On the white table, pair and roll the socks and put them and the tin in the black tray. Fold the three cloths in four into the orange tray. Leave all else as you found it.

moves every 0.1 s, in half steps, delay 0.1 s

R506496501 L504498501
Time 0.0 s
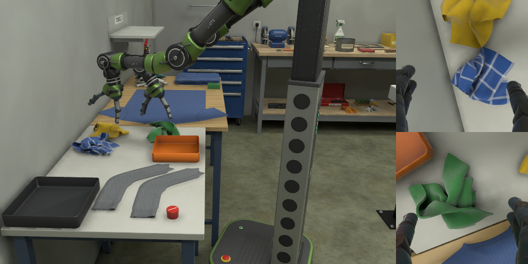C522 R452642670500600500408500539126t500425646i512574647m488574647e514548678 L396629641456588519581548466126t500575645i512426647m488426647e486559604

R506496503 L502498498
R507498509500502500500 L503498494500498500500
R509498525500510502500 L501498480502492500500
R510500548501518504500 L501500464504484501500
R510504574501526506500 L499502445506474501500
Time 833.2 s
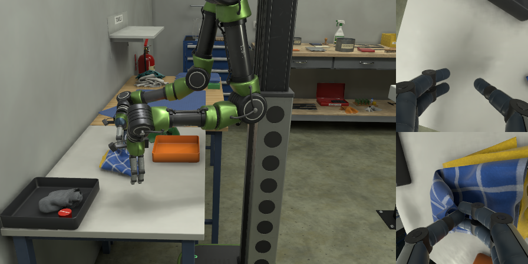C522 R421656596499583444502556583000t500495643i512504646m488500643e502587632 L449644517493600500468498595034t500526645i512475646m488475646e540586528

R498518526490500500500
R500516524492500500500
R500514520494500500500
R500512518496500500500
R500508512
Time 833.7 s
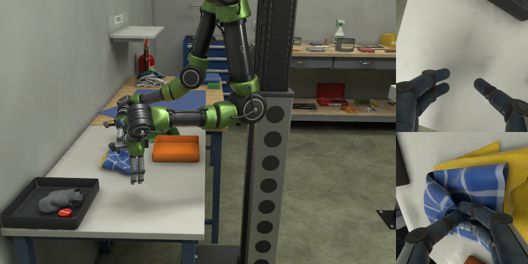C522 R420659601500579439501561579000t500495643i512504646m488500643e497586634 L449644517493600500468498595034t500526645i512475646m488475646e540586528

R500504508
R500502504
hold
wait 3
L502500504500502500500t500495500i500505500m500505500
R502500500498500500500 L500502510500504500500
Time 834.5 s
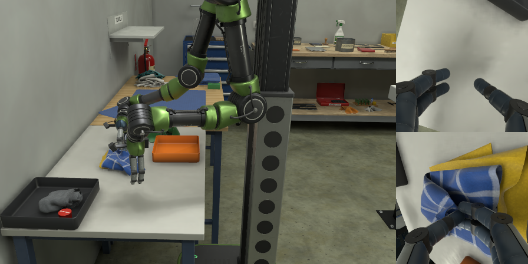C522 R420660602500579439502561579000t500495643i512504646m488500643e495586635 L449644517493600500468498595034t500526645i512475646m488475646e540586528

L498504526500510498500
L497506542500516498500t500495499i500504499m500504499
R502498500 L495508560500524496500t500499500i500501500m500500501
L495512572500528496500m500501500
L493512580500530496500t500502501
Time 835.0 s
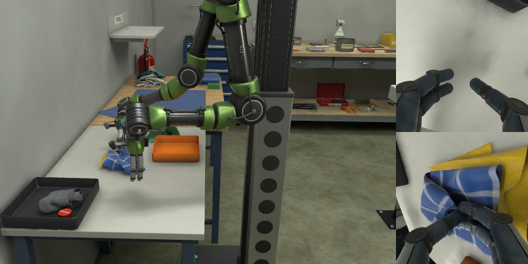C522 R420660602500578438502562578000t500495643i512504646m488500643e495586635 L448645523495600500476499597022t500519645i512480646m488480646e540586525

L493514584500532496500
L493512584500532496500t500501500
L493512584500534496500
L493514580502534496500
L491514576502536496500
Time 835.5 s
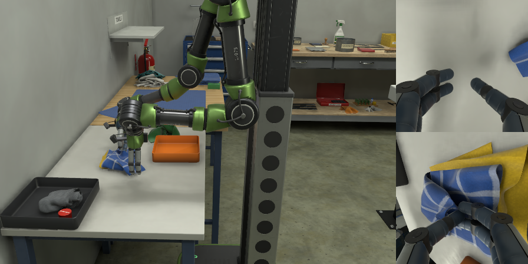C522 R420660602500578438502562578000t500495643i512504646m488500643e495586635 L447648541498600499499501600024t500521646i512480646m488480646e534587519

L489514570502538498500
L489514564500540498500
L489514560500542500500
L489514558500542500500
L489516556500544500500
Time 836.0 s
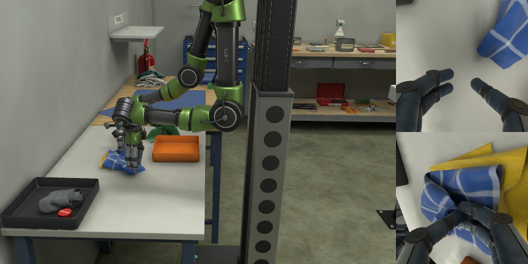C522 R420660602500578438502562578000t500495643i512504646m488500643e495586635 L444652556500600499527501596024t500521645i512480646m488480646e523589518

L489516556500544500500
L489516554500542500500
L489516552500540500500
L491518546500536500500
L493522540500528500500
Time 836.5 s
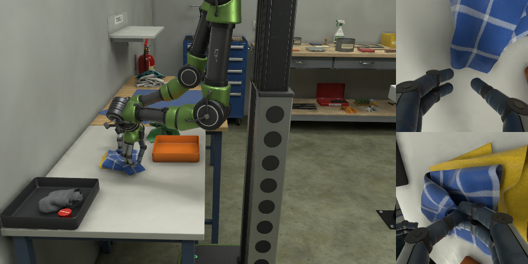C522 R420660603500578438502562578000t500495643i512504646m488500643e495586635 L441655567499600499556501583024t500521645i512480646m488480646e512589522

L497528530500518500500
L498532520502510500500
L500530512
L502528508
L502520504
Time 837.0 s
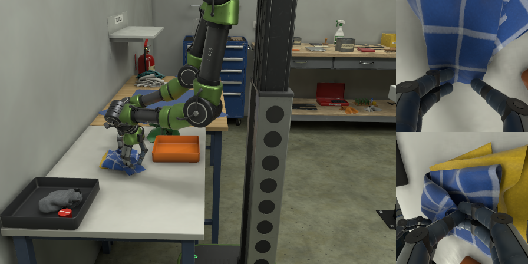C522 R420660603500578438502562578000t500495643i512504646m488500643e495586635 L440661574499600499567501574024t500521645i512480646m488480646e505588525

L502512502
hold
hold
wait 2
L498504500
L496508500
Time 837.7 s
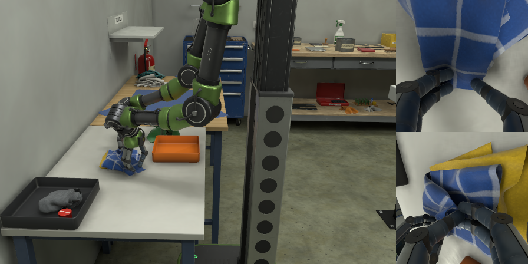C522 R420660603500578438502562578000t500495643i512504646m488500643e495586635 L440664575499600499567501574024t500521645i512480646m488480646e505588526

L496512500
L498512498
L502512498
L502510498m500499500
Lm500499501
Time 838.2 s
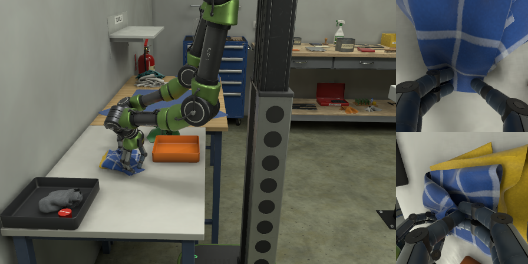C522 R420660603500578438502562578000t500495643i512504646m488500643e495586635 L439666575499600500567501574023t500521645i512480646m488481646e503588526

L502508498
hold
Lt500500501i500499501m500498501
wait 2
Lm500497502
L502506498t500495500i500504500m500503501
hold
Lt500495500i500505500m500505500
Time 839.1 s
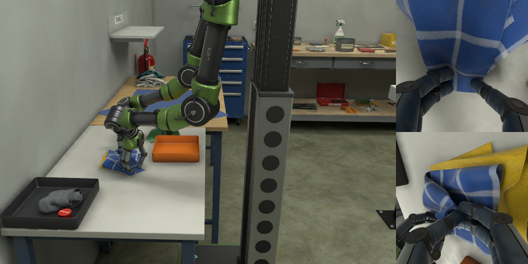C522 R420660603500578438502562578000t500495643i512504646m488500643e495586635 L439666575499600500567501574022t500520646i512481646m488481646e503588526

L504504498t500495500i500505500m500505500
Lt500495500i500504500
Lt500495500i500504500m500504500
Lt500495500i500504500m500504500
Lt500495500i500504500
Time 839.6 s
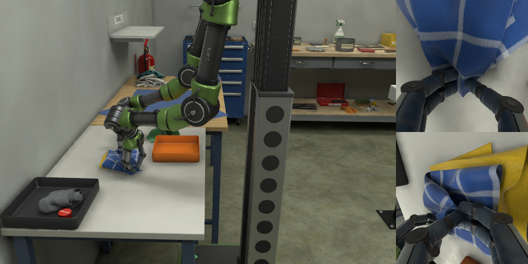C522 R420660603500578438502562578000t500495643i512504646m488500643e495586635 L439666575499600499567501574007t500512645i512487646m488488646e503588526

L504506498t500495500i500504500m500504500
Lt500495500i500504500
Lt500495500i500504500m500504500
Lt500500499i500505500m500504500
L504506498t500501500i500506500m500505500
Lm500500499
L504504498i500506500m500499500
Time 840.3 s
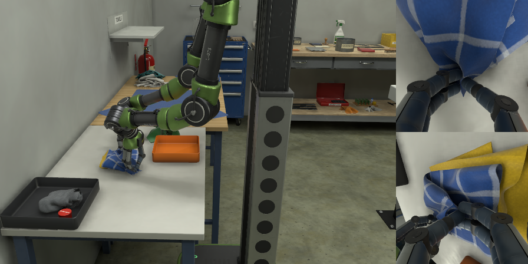C522 R420660603500578438502562578000t500495643i512504646m488500643e495586635 L439666575499600500567501574000t500509646i512492647m488492647e503588526

Lt500495498i500504498m500503499
Lt500487494i500509495m500510496
L504506500t500480489i500515492m500516493
Lt500478488i500517491m500517492
hold
Li500516492
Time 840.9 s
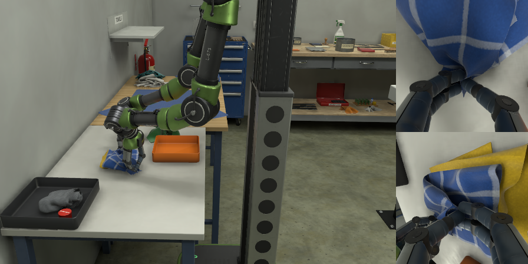C522 R420660603500578438502562578000t500495643i512504646m488500643e495586635 L439666575499600500567501574000t500508645i512495646m488494646e503588526

L504506498
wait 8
L504502498
L504498498
L502488500
L502476502
L502466504498498500500
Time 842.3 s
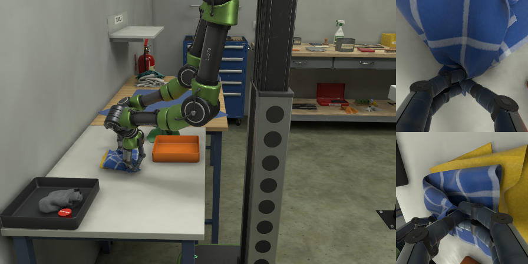C522 R420660603500578438502562578000t500495643i512504646m488500643e495586635 L439664575499600499567501575000t500506645i512495646m488494646e504588526

L502460504500494500500t500481489
L500458508500484500500
L498460512500476500500
L496462514500468500500
L496464514500462500500
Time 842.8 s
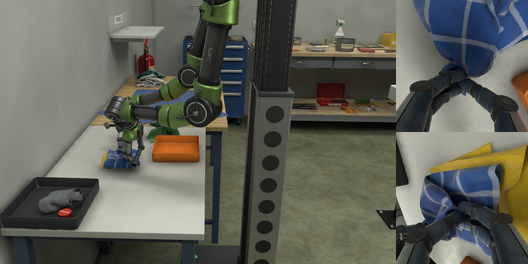C522 R420660603500578438502562578000t500495643i512504646m488500643e495586635 L439656577499600499557501582000t500506645i512495646m488494646e506588525

L496466514502462500500
L496468514502464500500
L496476510502474500500
L498484506500484500500
L502494502500492500500
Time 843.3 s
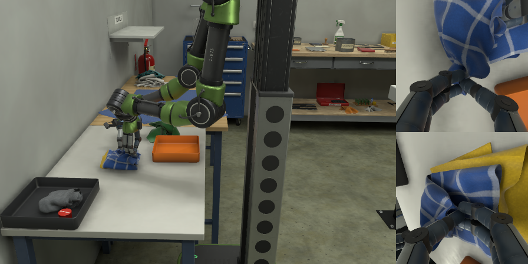C522 R420660603500578438502562578000t500495643i512504646m488500643e495586635 L437650580500600499537501593000t500506644i512495646m488494646e508588524

hold
hold
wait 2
R502498498502500502500t500512493i500486493m500494497
R502496498t500502498i500497497m500503500
R502494496504500502500t500491502i500509500m500513503
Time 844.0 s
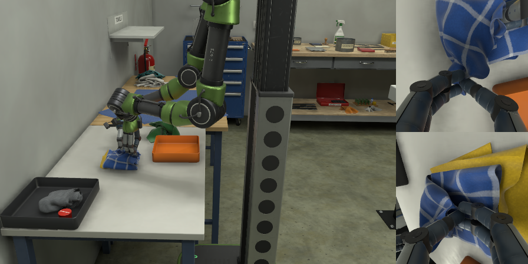C522 R420660603499579438501562578000t500495643i512504646m488500643e495586635 L438650580500600499535501594000t500506644i512495646m488494646e508588524

R502494496506500500500t500487503i500513500m500516503
R502494498510500500500t500486504i500514501m500513503
R502496502514500500500t500492502i500508501
R500498508518500500500t500497500
R500500514520500500500
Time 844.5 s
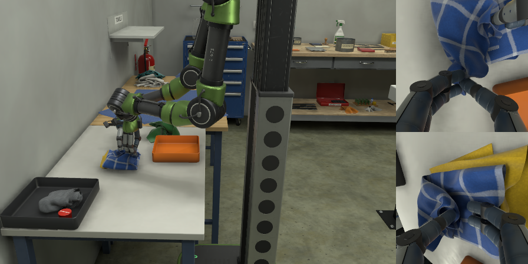C522 R420660602499582442501558582017t500482646i512517647m488516647e497586634 L438650580500600499535501593000t500506644i512495646m488494646e508588524

R500500522522500500500
R498500528524500500500
R499498532524500500500
R499498534524500502500
R501496536520500500500
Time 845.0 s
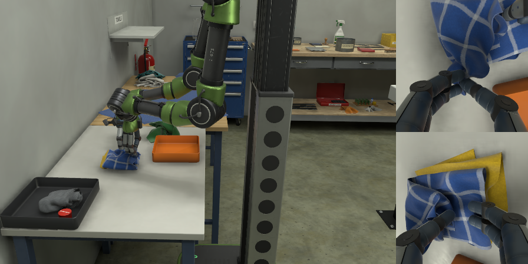C522 R420660607500590456501544590018t500481645i512517647m488517647e500587634 L438650580500600499535501593000t500506644i512495646m488494646e508588524

R499494536516500500500
R499488534512500500500
R497482530512500500500
R494472524512500500500
R492462518512500500500
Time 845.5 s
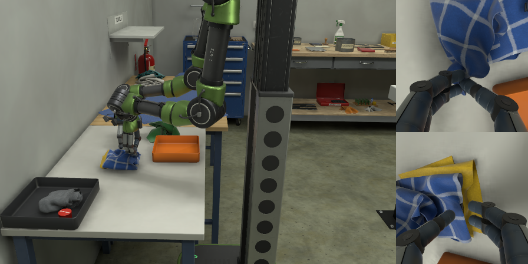C522 R419659615499595467501533595018t500481645i512517647m488517647e501587634 L438650580500600499535501593000t500506644i512495646m488494646e508588524

R492454512512500500500
R492452508512500500500
R492458504510500500500
R494468502508500500500
R496480500
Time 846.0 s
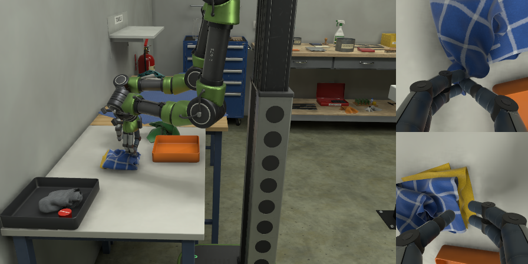C522 R417650618500597476501524597018t500481645i512517647m488517647e502587633 L438650580500600499535501593000t500506644i512495646m488494646e508588524

hold
hold
hold
R504498498t500496500i500504500m500505500
R506500496496500500500t500490500i500510500m500510500
R510506488490500500500t500491500m500510500
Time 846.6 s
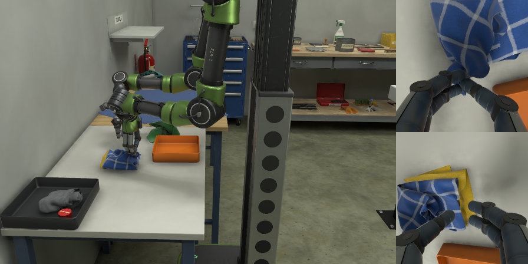C522 R417648618500597478501522597022t500480645i512519647m488519647e502587633 L438650580500600499535501593000t500506644i512495646m488494646e508588524

R514512482484500500500
R518516474478500502500
R521520468474500502500
R523520466472500500500
R523522464472500500500
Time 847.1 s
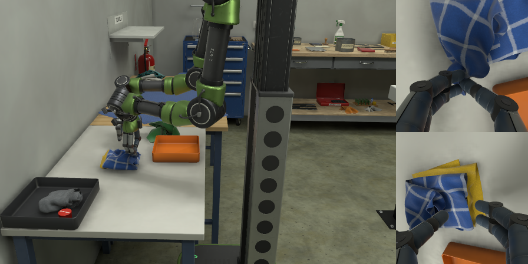C522 R419650614499594466501534594038t500472645i512527647m488527647e503588633 L438650580500600499535501593000t500506644i512495646m488494646e508588524

R519522462474500500500
R515524458478500500500
R511524458482500500500
R507522460486500500500
R505520466490500500500
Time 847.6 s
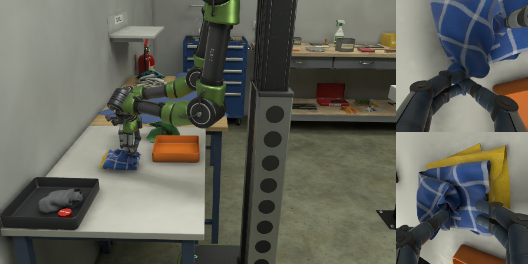C522 R423655606499587450501550587038t500472645i512527647m488527647e503588633 L438650580500600499535501593000t500506644i512495646m488494646e508588524

R504518472
R504514478
R502510482498500502500
R502508488
hold
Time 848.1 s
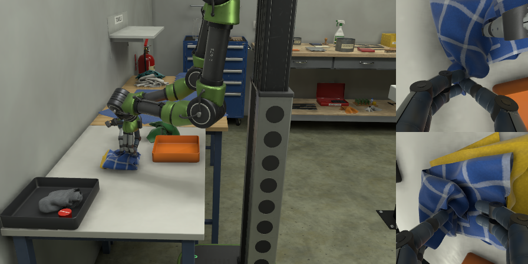C522 R423659599499584446501554584038t500472645i512527647m488527647e502587633 L438650580500600499535501593000t500506644i512495646m488494646e508588524

hold
hold
Rt500504500i500495500m500495500
Rt500505500
Ri500494500m500494500
Rt500505500i500494500m500494500
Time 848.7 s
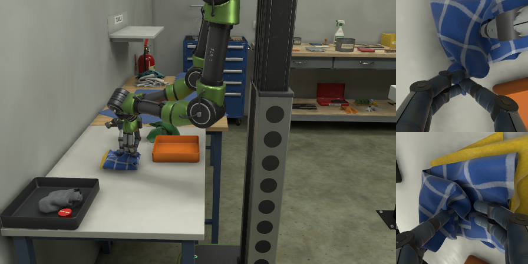C522 R423660599499584446501554584033t500475645i512524647m488524647e502587633 L438650580500600499535501593000t500506644i512495646m488494646e508588524

Rt500505500i500494500m500494500
Ri500494500m500494500
Rt500505500i500494500m500494500
Rt500505500i500494500m500494500
Ri500494500m500494500
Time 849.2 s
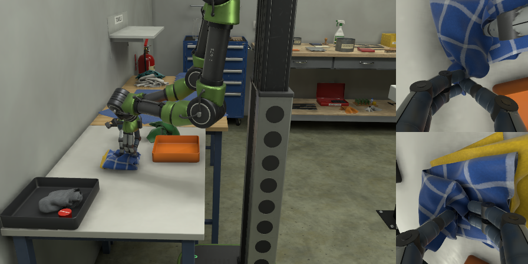C522 R423660599499584446501554584018t500481645i512516647m488516647e502587633 L438650580500600499535501593000t500506644i512495646m488494646e508588524

R502498498t500505500i500494500m500494500
Rt500505500i500494499m500494499
Ri500494499m500494499
Rt500505500i500494500m500494500
Rt500505500
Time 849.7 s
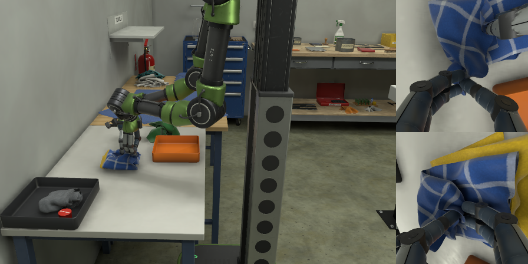C522 R423660599499584446501554584001t500489645i512507646m488507646e502587633 L438650580500600499535501593000t500506644i512495646m488494646e508588524

Rt500505500i500495500m500495500
Rt500506500i500495500m500494500
Rt500504499i500495499
Rt500510495i500491496m500491496
Rt500519490i500484492m500484492
Rt500525486i500480489m500480488
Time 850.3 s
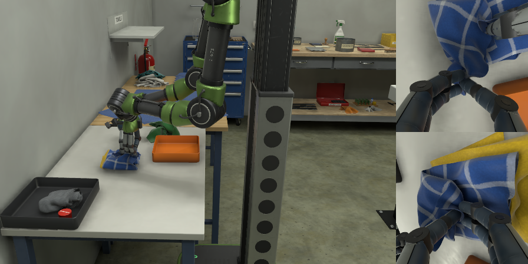C522 R423660599499584446501554584000t500491646i512503647m488504648e502587633 L438650580500600499535501593000t500506644i512495646m488494646e508588524

Rm500480489
hold
hold
R502500500
R502502502
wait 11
R502500500 L502498500
R500498504498500500500 L500498502500496500500
R500496512496500500500 L500496508500492500500
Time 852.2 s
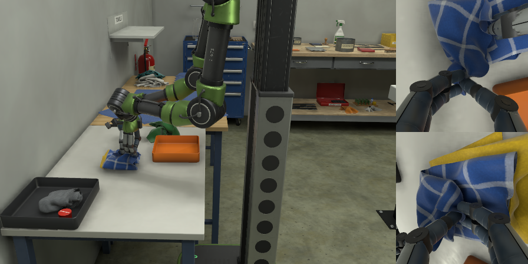C522 R423660599499584446501554584000t500491646i512502647m488504648e502587633 L438650580500600499535501594000t500506644i512495646m488494646e508588524

R498494520492502500500 L500494514500488500500
R498492528490502498500 L502492520500484500500
R499492532488500498500 L502492524502482500500
R499496532490500500500 L502494526502480500500
R499498532490500500500 L500498526502480500500
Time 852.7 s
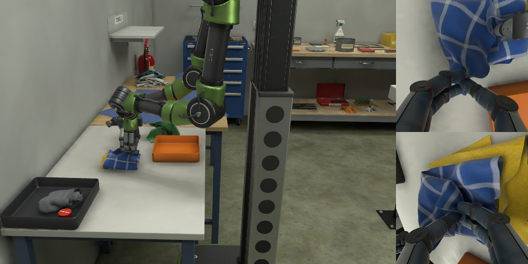C522 R423659603499581441502559581000t500491646i512502647m488504648e500587634 L437649583500600500527500596000t500506644i512495646m488494646e508588525

R499502532490500500500 L500500526500478500500
R499506530490500500500 L498500526500478500500
R499506530492500500500 L498500526500480500500
R500506526494500500500 L498500524500482502500
R500504520496500500500 L500500518502486502500
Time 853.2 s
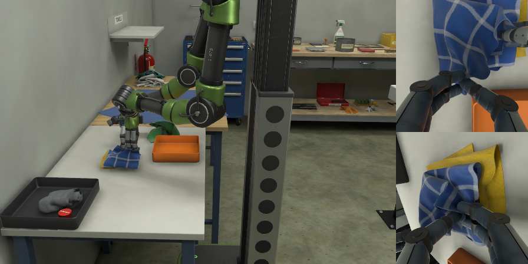C522 R422660610499576435502565576000t500492646i512502647m488504648e494585638 L437649589501600500512500599000t500506644i512495646m488494646e508588526

R500502512 L502498510502490500500
L502498504
L500498500500498500500
hold
hold
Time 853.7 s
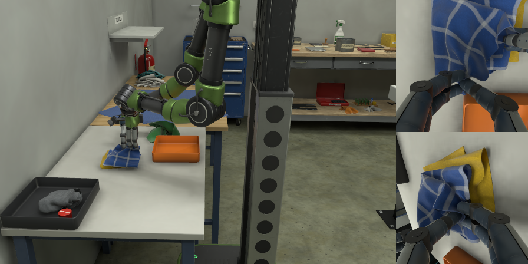C522 R422660613499575434502566575000t500492646i512502647m488504648e492585639 L437649591500600500505500600000t500506644i512495646m488494646e508588526

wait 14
R502498498498498500500i500483491m500481490
Rt500515491i500491494m500489493
R502496496t500499497i500507498m500505497
R502494496t500488500i500517500m500516499
R502494496502500500500t500485501i500519501m500517500
